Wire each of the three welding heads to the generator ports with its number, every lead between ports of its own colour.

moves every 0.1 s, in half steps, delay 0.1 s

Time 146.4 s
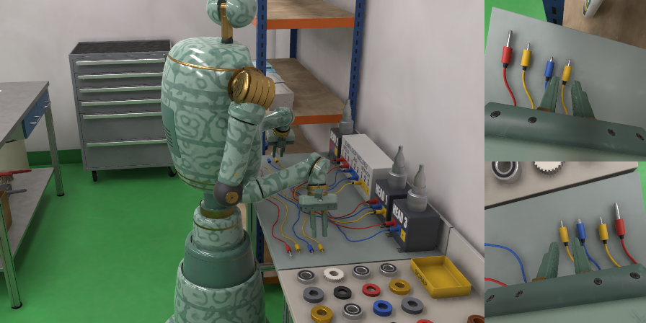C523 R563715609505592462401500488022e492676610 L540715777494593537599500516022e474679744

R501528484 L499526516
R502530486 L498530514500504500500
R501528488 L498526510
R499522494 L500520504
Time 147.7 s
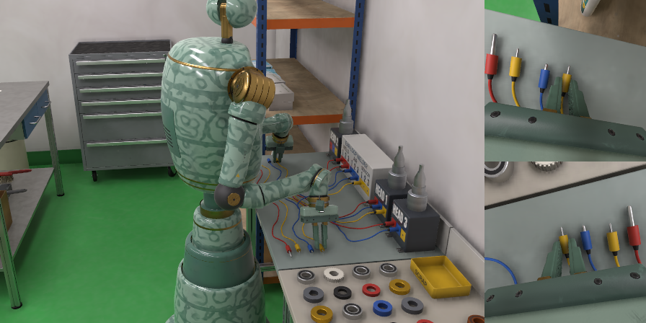C523 R565723605505593463401501488012e493675602 L541723781496593537599499512012e471678751

R507468515501492502500 L509464500499508503500
R518448534500484500500 L522446499499518503500e522500499
R525440550500474500500 L532440498500528504500e529498506
R531448563500466500500 L539450500500534504500
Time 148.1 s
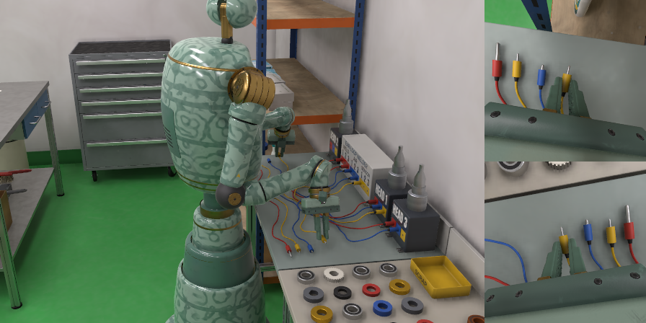C523 R567715610508593464402500479012e493676606 L543714781498593537600501502012e474678750

R533464568500464500500 L541466499500534504500
R533474568499464498500e535506515 L541474499503536505500
R532476569501464497500e537506509 L543476498503536505500
R532478569502462499500e539506513 L543478498500536504500
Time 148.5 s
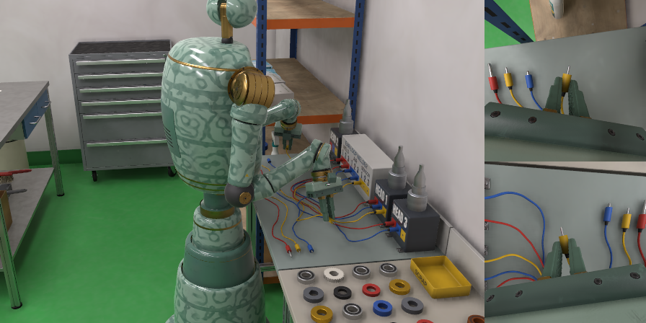C523 R574708625518593467411501454012e500678613 L552707781504592538597506476012e480677754

R533480568500462500500e542504516 L540482497500536504500
R533484568502464499500e543502513 L541486499502536504500
R532486569502464499500e546502510 L541488499502538504500
R532490569502464499500e547500507 L540490497502536504500
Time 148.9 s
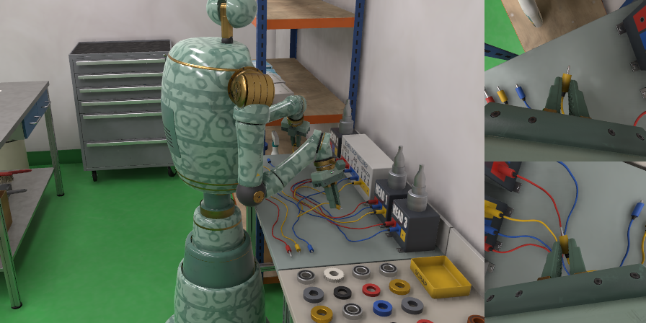C523 R581704640527593474427501431012e509679616 L562703780511592537587510451012e486674760

R533492568502462499500e551498505 L540492497503536503500
R533496566503462501500e552496503 L540496497503536503500
R532498569503464501500e555494501 L541498499503538503500
R532500569502464499500 L543498498502536504500
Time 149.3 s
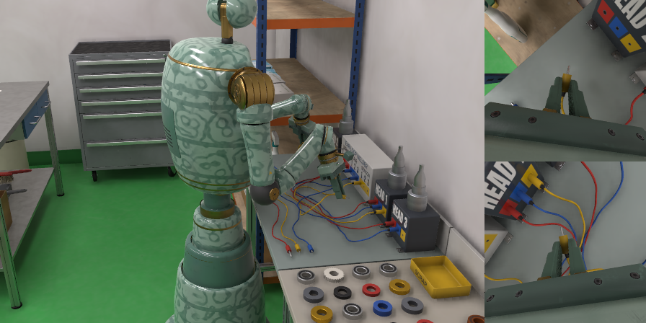C523 R588702654533593483449502414012e520679618 L571702779518592535570514430012e491670767

R533502568502462499500 L541500499503536503500
R533502568503462501500 L540500497503536503500
R533500566503464501500 L540500497503536501500
R532500569502464499500 L540500497503536501500
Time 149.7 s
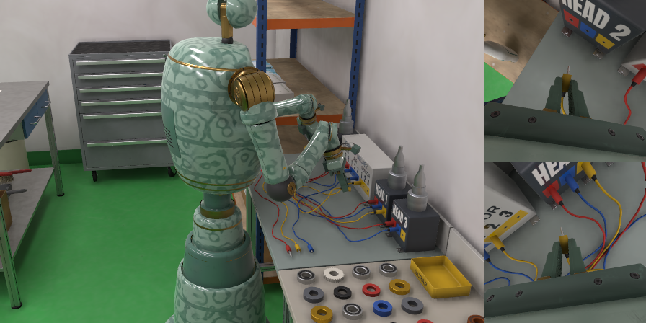C523 R595702670536593493475502403012e532677619 L580702779524591532548518414012e495666772

R532504569502464499500 L540502497504536500500
R530506565503464501500 L539504498505536502500
R530508561503466501500e552474509 L537508499504534500500
R524508548503474501500 L528508498502526499500
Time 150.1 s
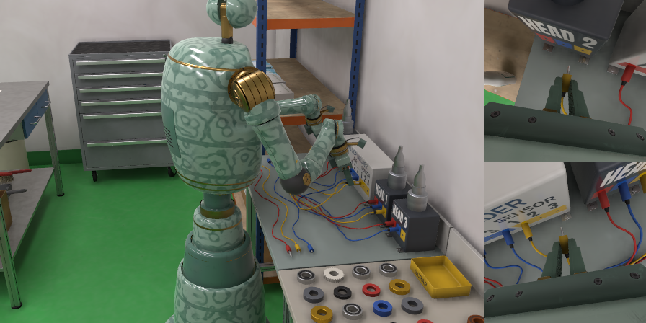C523 R602703684537593503501502400012e543673622 L588703779531591528523521405012e500662775

R516508535503482501500 L519506498502518499500
R506504517502490499500 L510502498
hold
R500498500502500499500 L499500498500500500500
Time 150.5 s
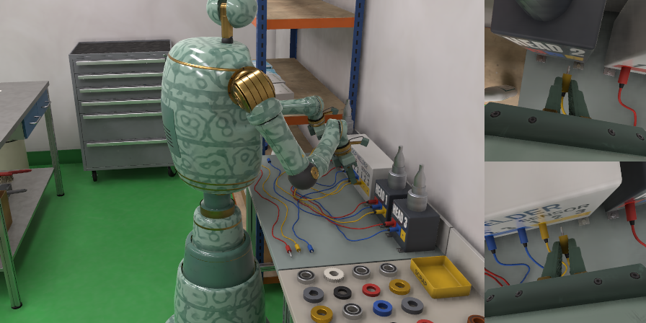C523 R605705690537593508513503401012e550669624 L592705779535590526513523403012e502660776

hold
hold
hold
R500514500 L501514497
R501528502 L503528497
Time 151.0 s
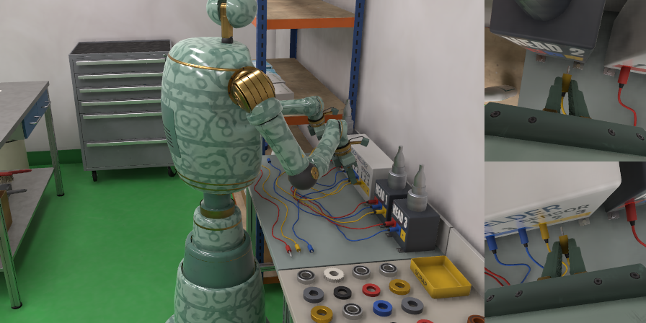C523 R605704690537593508513504401012e550669624 L592705778534590526513523403012e502660776

R503532503 L508532498
R507526501497500499500 L512526501
R513516500 L516512501
R519504502500502500500 L521502502
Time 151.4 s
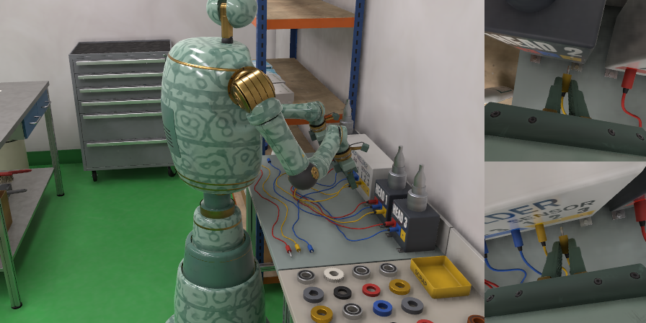C523 R606711691537593507513503401012e550669624 L594711778534590526513523403012e504660774

R526498504 L526496504
R528498505 L528496505
R527498501501500497500 L528496503501500497500
R525496502502500495500 L526496504502500495500
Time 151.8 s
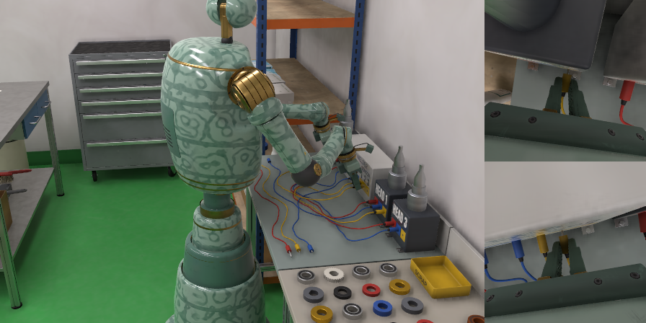C523 R611711692536593507512503401012e553667626 L598711779534591525513522403012e508659772

R529496502501500493500 L528496505
R529498502 L531496506500500491500
hold
R525496502501500493500 L524494504
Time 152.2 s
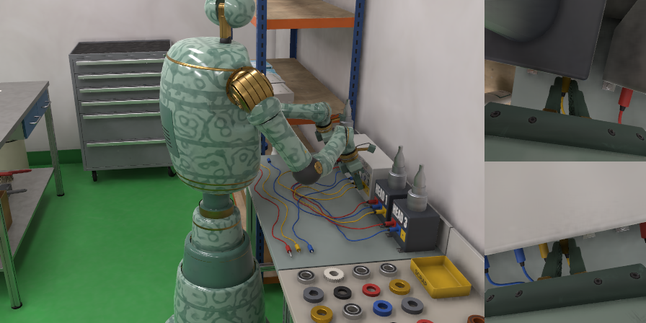C523 R612711692537593507512503401012e554666627 L600712779534591526513523403012e511658771

hold
hold
R511498499501500497500 L512496501503500497500
R500498500500500500500 L500498500502500499500
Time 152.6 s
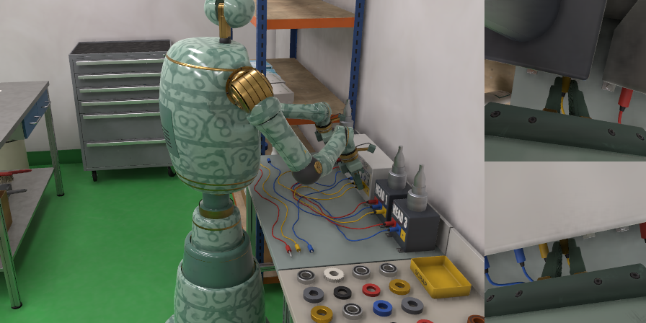C523 R612711692537593507512503401012e554666627 L600712779534591526513523403012e511658771

R497498499 L497498497
R495498498 L497498497
Re504500494
hold
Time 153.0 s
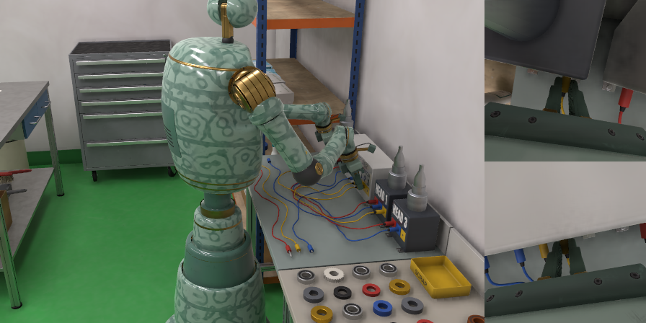C523 R612711692537593507512503401012e553667626 L600712779534590527513523404012e510659772

hold
hold
R497498499
R497498499500500500510 L499498498500500500510
hold
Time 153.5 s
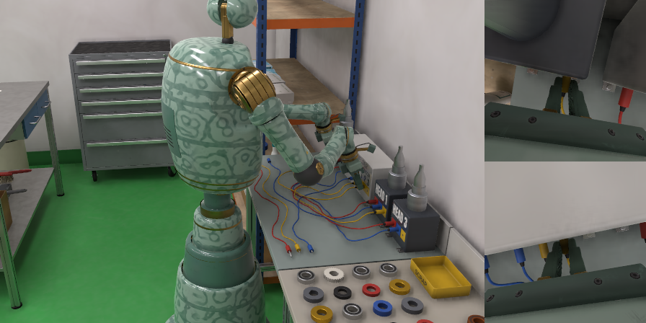C523 R612711692537593507512503401012e554667626 L600712779534590527514523404012e509659772

hold
hold
R499498498 L497496499
R492482497 L491482495
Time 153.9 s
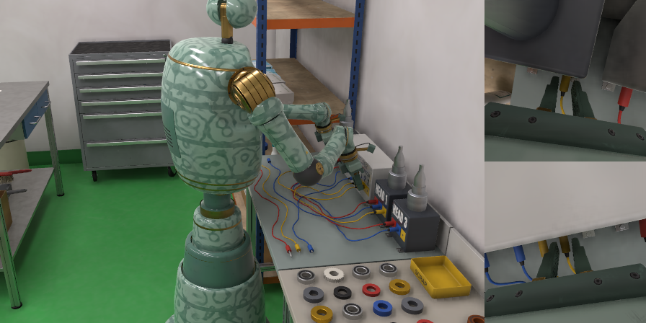C523 R612711692537593507512503401022e553667626 L600712779534590527513523404022e509659772

R483466492500504500500 L482466490500496500500e488498512
R470460474500516500500 L468462493497484499500
R460464452500526500500 L456466496496472500500
R458474438498534501500 L451474498496466500500
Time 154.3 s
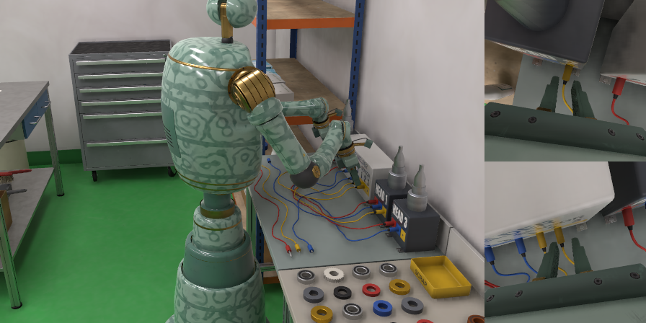C523 R607705688537593505505503400022e551668625 L595705777532590528521522405022e507659773

R460482432497538499500 L450480501495462498500
R460488432497538499500 L451488503495462498500
R458492431498538501500e440524490 L449492504497462497500
R456496432498540501500e438522493 L448496502497460499500
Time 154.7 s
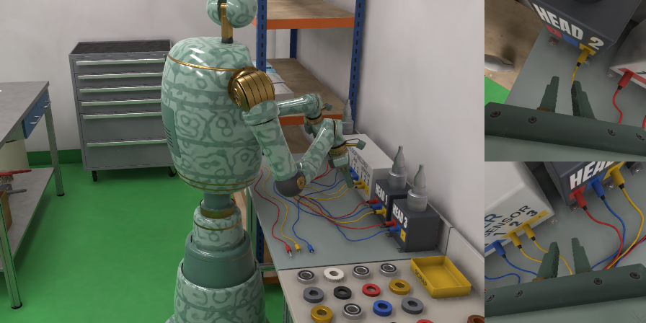C523 R599701674537593494478503402022e539674622 L584702778526591532546518413022e501664772

R456498432497540499500 L449500499497460499500
R455504430497540499500 L447504500497462497500
R453508431498538501500 L446506498496462495500
R453510431498538501500 L445508499497462497500
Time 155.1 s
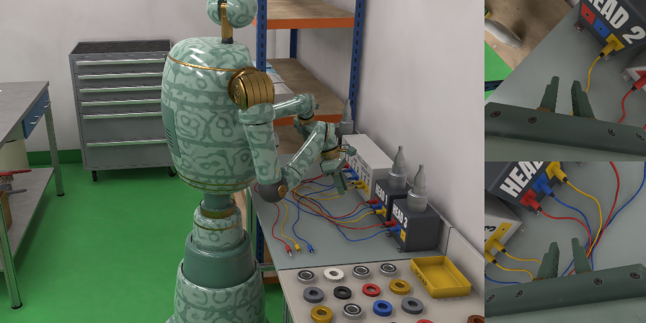C523 R589702659534593484451502413022e525678620 L573702778518592536569514429022e494669767

R453512431498538501500e439504486 L445512499497462497500
R453512431498538501500e442502483 L446512496498462496500
R453512431498538501500e441500485 L446512496498462496500
R452514429498540501500e440498488 L446512496498462496500
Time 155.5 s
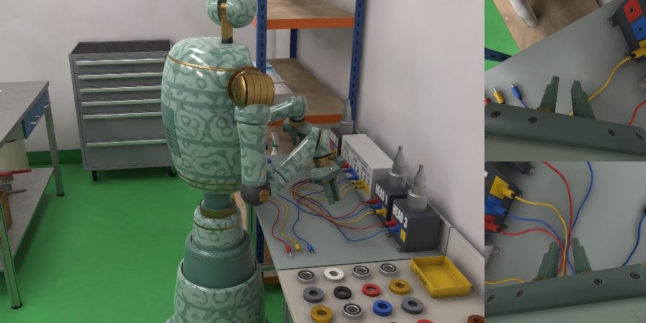C523 R580704644527593475429502429022e512679617 L561704777511592537587509451022e487674760

R453514431498538501500e443496486 L446512496498462496500
R451514432498538501500e445494486 L444514497498462496500e465514468
R451514432498538501500 L444514497500462496500
R451516432498538501500 L445516499500462496500
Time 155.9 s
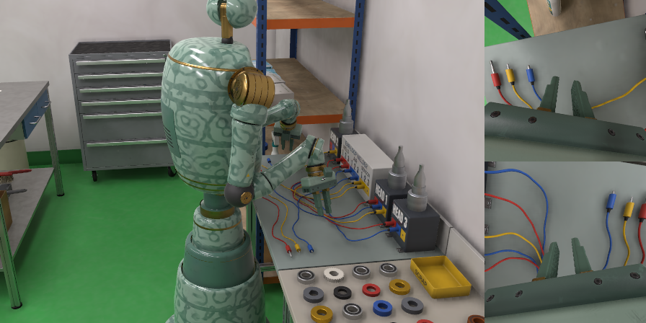C523 R569707629518593468412501452022e500679614 L549707777503593538597506477022e480677752

R453520431498538501500 L444520497500462496500
R455524430498538501500 L446524496500464496500
R456524437500536500500e454484495 L448524497500466496500
R464520450500528500500 L460522499501472497500
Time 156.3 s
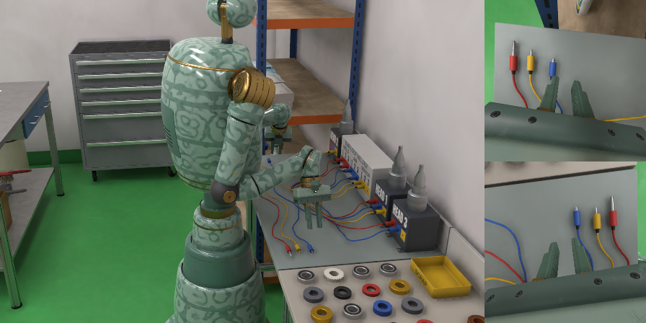C523 R559712614508593464402500479022e489676611 L537712776497593537600502505022e471679744

R476514467498518501500 L473516499501480497500
R488508483498508501500 L487508500
R497502495
hold
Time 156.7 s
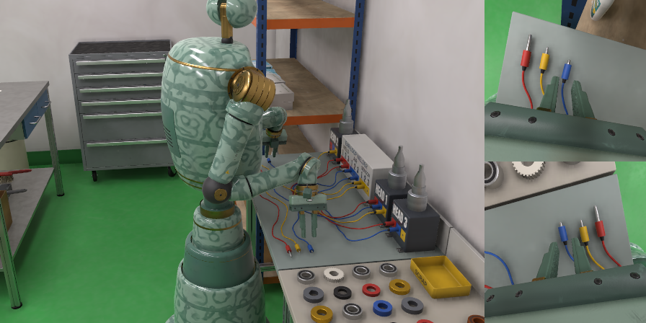C523 R555715608503593462400500490022e483674610 L532715776494593537599500517022e467679741

R500500500500500500500
R500502500 L501500502
R501510493500498500500 L499510507500504500500e492498521
R504520485500496500500 L497520517500506500500e484494538
R503528483 L496528520500508500500
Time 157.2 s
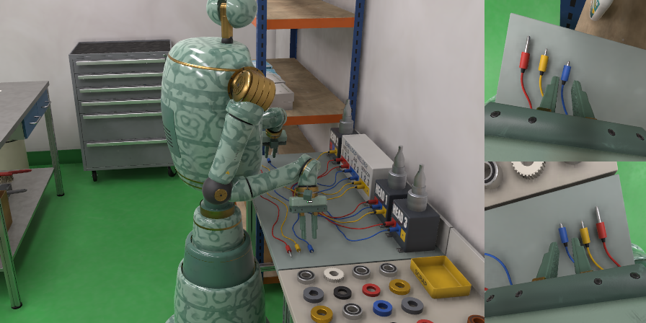C523 R555717607504593462401500490022e483674609 L532716777494593537599500515022e466679743

R504532485502498499500 L497530517500508500500
R501528488502498499500 L496530511
R501520493 L498522505
R499512498 L499512503
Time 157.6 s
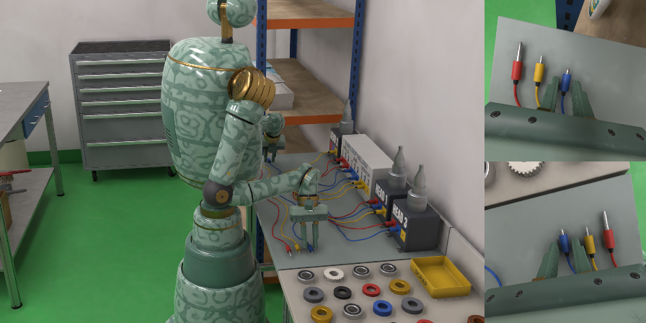C523 R556723604505593463401500488022e484672602 L532722780496593538599500511022e463677750

hold
hold
R500504500501500502478 L500504500500500500478
hold
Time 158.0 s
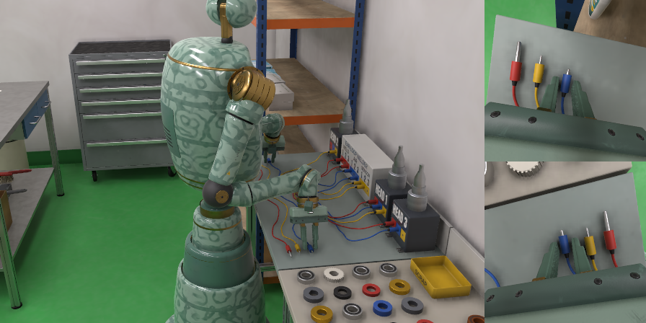C523 R556723604505593463401501488022e484672601 L532723780496593537599500511022e462677751

hold
hold
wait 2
R501486506500496500500 L503486501499504503500
R507468519500492500500e503506512 L510466502500508504500
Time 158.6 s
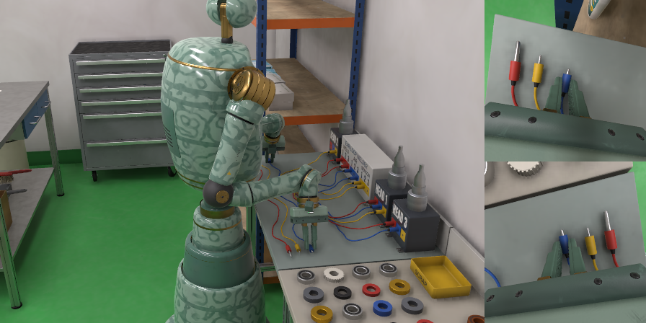C523 R556723604505593463401501488012e484672601 L532723780497593538599499511012e462677751

R519448542499484498500e512510525 L526446504500518504500e529502500
R530440565500474496500 L537438505501528506500e540500506
R536450583501468493500 L545450508499532507500e543498513
R542464591503464492500 L549466506500534509500e543496522
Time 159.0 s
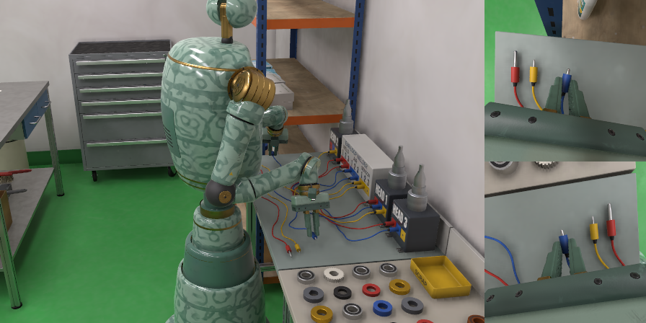C523 R560714612511593464403502476012e487674606 L537713781498593538600503498012e468678751

R543472595504464494500 L549474506502536508500e539494528
R542474595504464494500 L549476506502536508500e536490530
R541476594504462494500 L549478506501536506500e534488531
R541480594506462493500 L548482504503536505500e533486533
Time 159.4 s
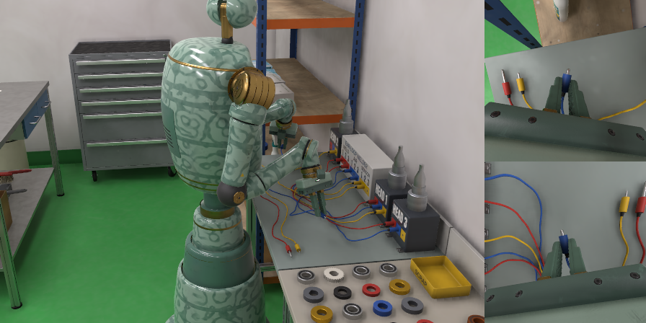C523 R569707632524592471413507451012e495678613 L547707782502592538596509472012e477676756

R539484594506462495500 L546484505503536507500e532484536
R539486594506462495500 L547486507503536507500
R537490595506462495500 L549490506503536507500
R536494593508462494500 L549494506504536505500
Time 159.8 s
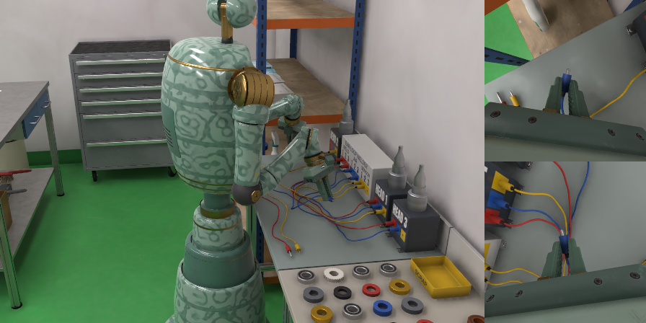C523 R577703653535592482430513430012e507679618 L558703784507592539584516448012e484673763

R534498594509462496500e567498507 L549496506504538505500
R534500592509464496500e571494507 L547498507504536505500
R534502592507464497500e569490510 L546498505504536505500
R534502592508462498500e570486514 L548498504506536504500
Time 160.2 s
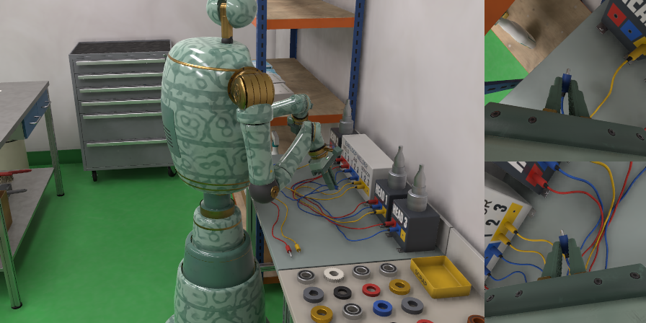C523 R585702673542591497452519414012e521679621 L568703785514591540566522428012e490668770

R534502592511462499500 L548500504506536504500
R534502592511462499500 L549500506506536504500
R534502592509462500500 L548500504505536502500
R534504592509462500500 L546502505507536501500
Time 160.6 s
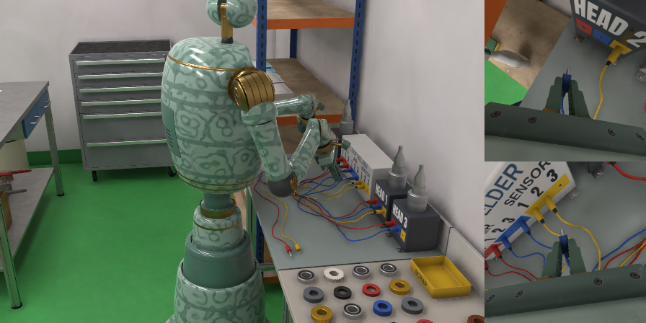C523 R592702693542590513478524405012e535675626 L579703786521589540544528415012e496663775

R533506591511464499500 L545506506507536501500
R532510584509466500500e557468529 L544508504507534501500
R526510565507474501500 L534508502504526500500
R518506544507482501500 L522506501502518499500
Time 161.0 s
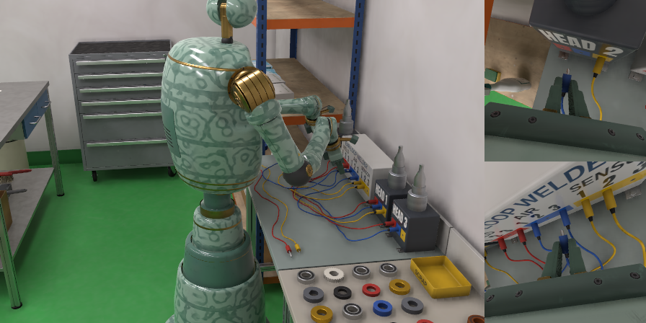C523 R599703713536589528504529404012e548669633 L589704788530588538520533408012e501659778

R508502523 L509502500502510499500
hold
R500500500
R500500500500500500500 L500498500
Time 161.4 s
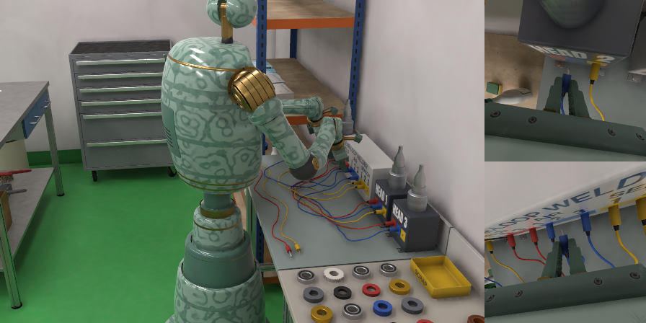C523 R602704719534588534512531406012e551667636 L592705788533587536512534407012e502658779

R500502500 L500500500
R500514500 L501514497500498500500
R503526501 L505528496
R505530502 L510530498500498500500
